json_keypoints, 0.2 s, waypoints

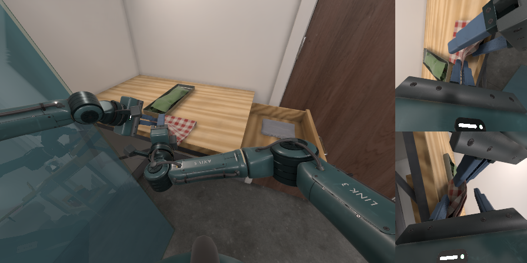R 547 138 869, 99 17 0, 0 0 100, 59. L 559 174 876, 62 -50 -60, -59 21 -78, 4. Base. Head 2 38. Camera 116 3 1182, 79 3 -61, 4 -100 0
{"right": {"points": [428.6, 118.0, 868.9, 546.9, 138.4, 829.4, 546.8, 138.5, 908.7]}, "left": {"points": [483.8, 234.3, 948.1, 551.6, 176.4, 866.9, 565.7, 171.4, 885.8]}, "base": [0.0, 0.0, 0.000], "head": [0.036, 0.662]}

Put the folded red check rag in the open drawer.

{"right": {"points": [429.7, 116.2, 870.4, 548.7, 130.5, 830.3, 549.0, 130.7, 909.6]}, "left": {"points": [484.6, 234.3, 948.5, 551.7, 176.5, 866.6, 565.5, 171.7, 884.7]}, "base": [0.3, -0.3, 0.000], "head": [0.037, 0.662]}
